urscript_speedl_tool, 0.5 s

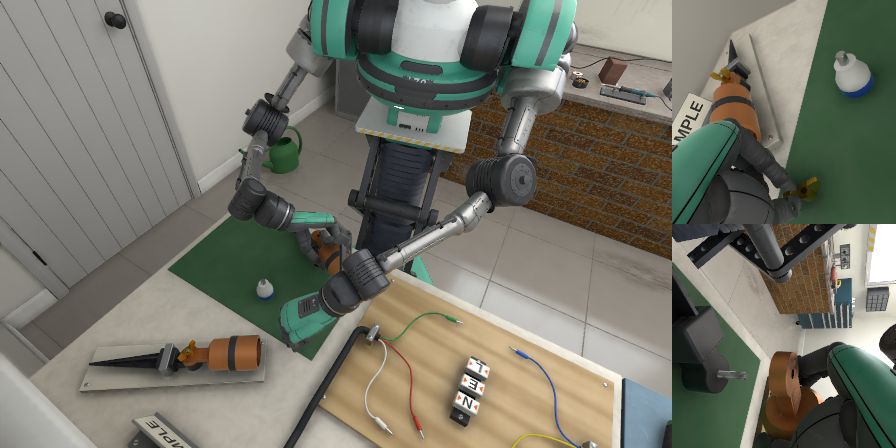R 9 590 461, 46 74 -48, 77 -6 64, 33, tips 21 24 124, 24 69 125, 7 74 124, -10 44 55, -22 42 51. L -47 635 311, 0 100 -1, 99 0 14, 0, tips 15 -39 124, 16 -54 126, 6 -43 72, -10 -41 64, -21 -39 58. Base. Camera 1481, 2 72 69, 100 -3 0

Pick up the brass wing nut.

speedl(in_tool([0.009, -0.002, 0.013, 0.00, -0.03, -0.05]), a=5) # right
rq_move(207) # right
set_thumb([0.000, 0.000, 0.000]) # right
set_index([0.000, 0.000, 0.000]) # right
set_middle([0.000, 0.000, 0.000]) # right
set_ring([0.000, 0.000, 0.000]) # right
set_little([0.000, 0.000, 0.000]) # right
speedl(in_tool([0.019, 0.017, -0.077, 0.10, -0.17, 0.54]), a=5) # left
rq_move(255) # left
set_thumb([-0.001, -0.003, -0.002]) # left
set_index([0.000, 0.003, -0.001]) # left
set_middle([0.000, 0.000, -0.005]) # left
set_ring([0.000, 0.000, -0.007]) # left
set_little([0.001, 0.000, -0.007]) # left
set_base([0.000, 0.000, 0.000])
